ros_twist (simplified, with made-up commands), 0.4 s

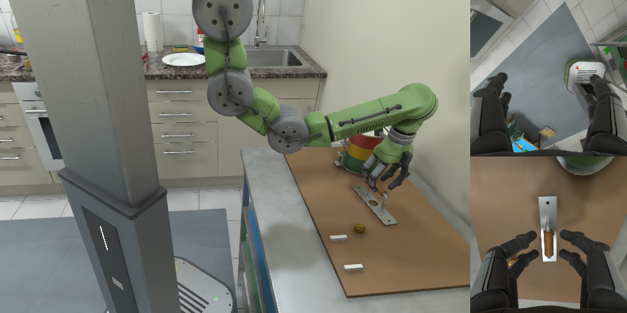R 347 -558 94, 4 5 -100, 73 -68 -1, 36, tips 18 -26 146, 18 26 147, -18 25 146, -18 -26 147. L 324 477 196, 0 0 -100, 0 -100 0, 126, tips 18 74 147, 18 -74 147, -18 -74 147, -18 74 147. Base. Camera -460 -579 629, 70 44 -56, 55 -83 3

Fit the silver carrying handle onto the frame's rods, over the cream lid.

right_twist: {linear: {x: -0.001, y: -0.001, z: -0.029}, angular: {x: 0.00, y: 0.00, z: 0.00}}
right_gripper: {position: 0.036}
right_thumb: {thumb_x: 0.000, thumb_y: 0.000, thumb_z: 0.000}
right_index: {index_x: 0.000, index_y: 0.000, index_z: 0.000}
right_middle: {middle_x: 0.000, middle_y: 0.000, middle_z: 0.000}
right_ring: {ring_x: 0.000, ring_y: 0.000, ring_z: 0.000}
left_twist: {linear: {x: 0.000, y: 0.000, z: 0.000}, angular: {x: 0.00, y: 0.00, z: 0.00}}
left_gripper: {position: 0.126}
left_thumb: {thumb_x: 0.000, thumb_y: 0.000, thumb_z: 0.000}
left_index: {index_x: 0.000, index_y: 0.000, index_z: 0.000}
left_middle: {middle_x: 0.000, middle_y: 0.000, middle_z: 0.000}
left_ring: {ring_x: 0.000, ring_y: 0.000, ring_z: 0.000}
cmd_vel: {linear: {x: 0.000, y: 0.000}, angular: {z: 0.000}}
